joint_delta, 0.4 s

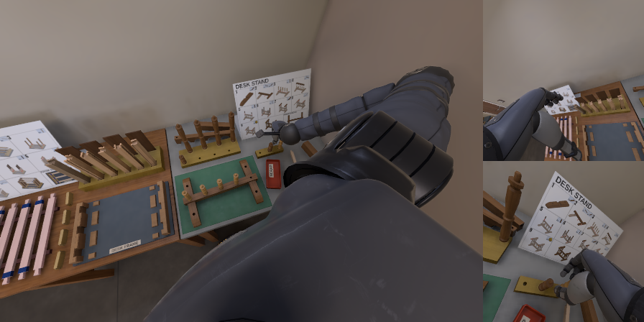R joints 3 80 -55 114 2 -57 115, 363 -465 140, 5 -4 -100, 76 -65 6, 9, tips 15 30 125, 15 64 126, 7 44 74, -10 40 66, -22 39 59. L joints 100 47 -66 101 73 -97 49, 562 217 616, 0 0 -100, -100 0 0, 96, tips 15 12 123, 21 -106 124, 4 -106 125, -13 -107 122, -28 -104 102. Torso joints 911. Base. Head -41 62. Camera 99 -43 801, 36 -31 -88, -65 -76 0

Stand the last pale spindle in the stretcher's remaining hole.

R472540500444489570555500i500500500m500500500r500500499l500500500 B500500500 E501500
